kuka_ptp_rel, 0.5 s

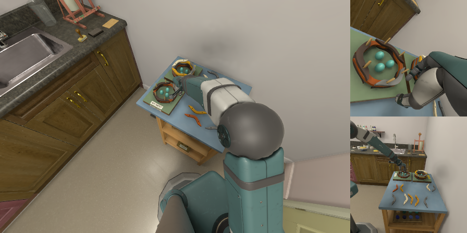R joints -76 41 90 7 -8, 216 651 118, 10 6 -99, 13 99 7, 22, tips 15 21 124, 15 73 125, 6 43 74. Torso joints 608. Base. Head 62 63. Camera -30 229 740, 21 40 -89, 88 -47 0

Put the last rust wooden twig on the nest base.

PTP_REL {A1 3.88, A2 -5.83, A3 14.62, A4 -8.33, A5 16.41}
